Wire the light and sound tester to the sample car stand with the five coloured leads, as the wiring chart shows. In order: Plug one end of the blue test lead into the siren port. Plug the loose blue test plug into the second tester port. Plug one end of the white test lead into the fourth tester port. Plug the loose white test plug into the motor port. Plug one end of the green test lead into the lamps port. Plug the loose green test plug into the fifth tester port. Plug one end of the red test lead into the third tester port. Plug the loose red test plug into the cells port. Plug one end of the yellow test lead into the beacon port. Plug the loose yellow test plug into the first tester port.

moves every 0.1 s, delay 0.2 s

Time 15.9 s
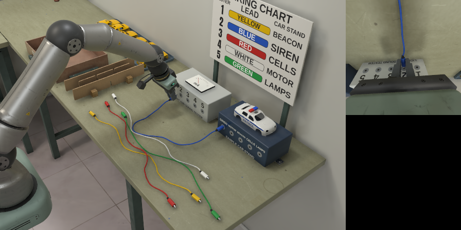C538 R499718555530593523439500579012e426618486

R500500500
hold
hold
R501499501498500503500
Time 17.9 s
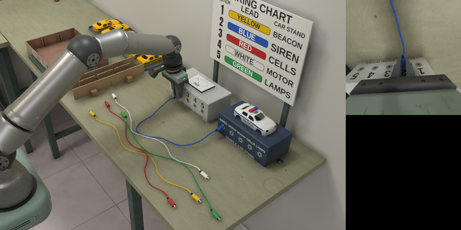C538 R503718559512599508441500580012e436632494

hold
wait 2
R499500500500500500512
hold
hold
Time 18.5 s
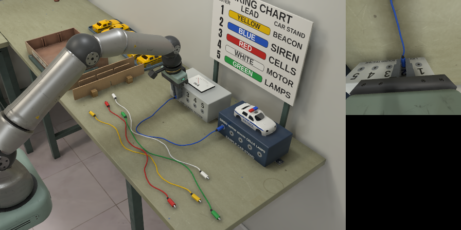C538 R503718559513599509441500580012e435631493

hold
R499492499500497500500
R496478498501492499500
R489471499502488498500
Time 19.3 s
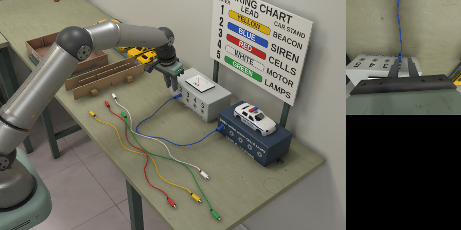C538 R497707559513598515425500566024e431623488

R470502505503481499500
R471502504503481499505
R471502504503481499500
R471503505503481499500
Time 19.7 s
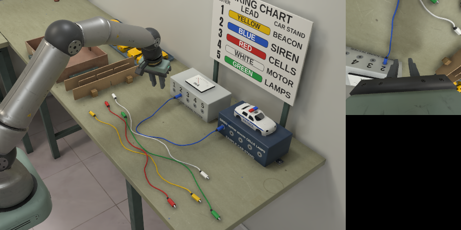C538 R483707560510597522409500542030e426616482

R471502504503481500500
R471502504503481500505
R471502504503481500500
R469502504503481500500
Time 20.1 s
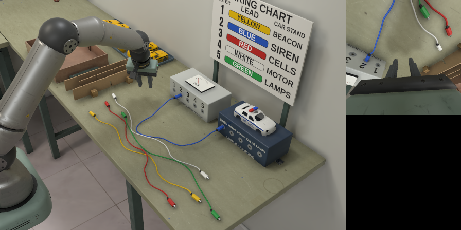C538 R471708562504596528401500513035e425612478

R469503504503481501500
R469504504503481501500
R468505504503481501500
R467507503503481501500
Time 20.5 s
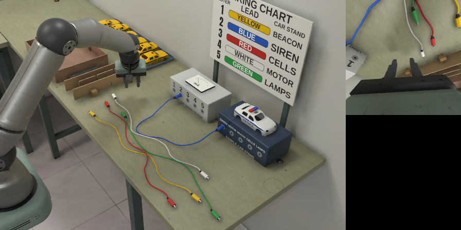C538 R457709564495594533401500484035e425611474

R468509503503482501500
R475507502502487501500
R486504501501494501500
R495502500
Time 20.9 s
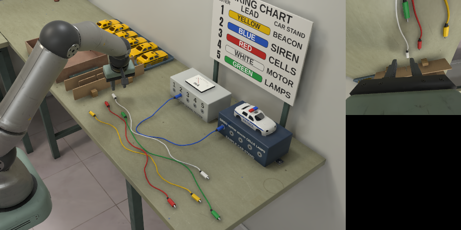C538 R443712566485593534409501458035e427612472

hold
hold
hold
R499509503500500500495
R498518505499500500490
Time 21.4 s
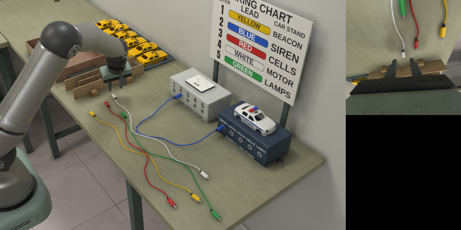C538 R441713566483593534411500455035e427612472

R497523507
R496523507
R497519506
R497515504
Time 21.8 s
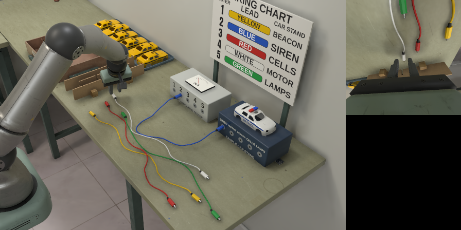C538 R440719568483593533411500455025e430615476

R498509503
R499505502500500500497
R500502501500500500497
hold
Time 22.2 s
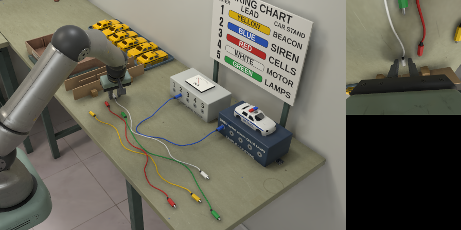C538 R439726570483593533411500455025e431618479

hold
R501500500500500500478
hold
hold
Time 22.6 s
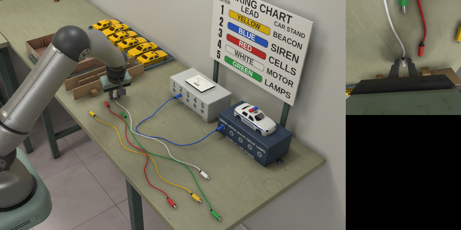C538 R439727570483593533411500455022e432619480

hold
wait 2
R501486499500504500500
R502472497500508500500
R506461494500512500500
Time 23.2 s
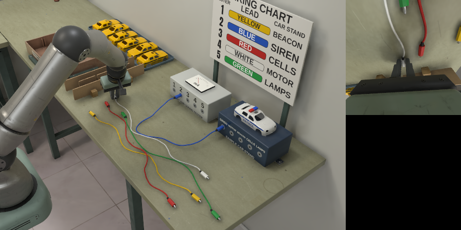C538 R439726570483593533410500456012e432619480

R512460492500516500500
R522468488500518500500
R532480484500518500500
R539491482500518500500
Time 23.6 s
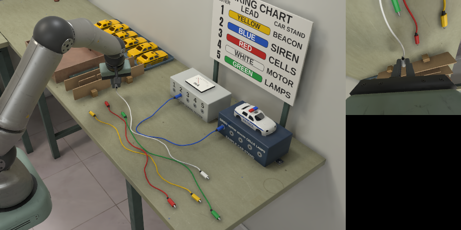C538 R443710567491593536403500475012e423610474

R540497481500519500500
R540501481500519500500
R539501481500518500500
R539501481500518500500
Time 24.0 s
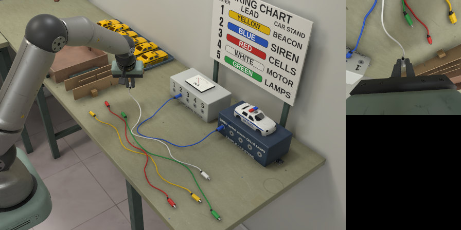C538 R460706559501593537400500504012e420606470

R538500481500519500500
R538500481500519500500
R538501481499519499500
R539501481499518499500
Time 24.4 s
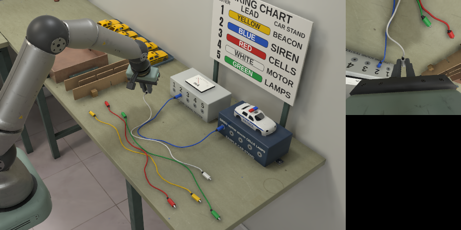C538 R477706551511593536405499532012e421607468

R539501481500518500500
R541502480500519500500
R541504481500519499500
R539513486500518499500
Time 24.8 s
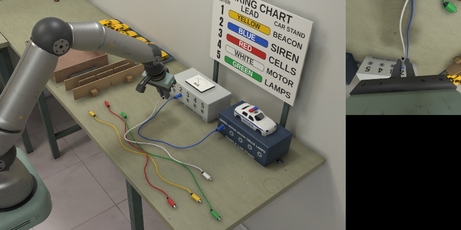C538 R494707542521593531418499557012e423608470

R536521493500516500500
R525524501500513500500
R514521504500509499500
R506513504
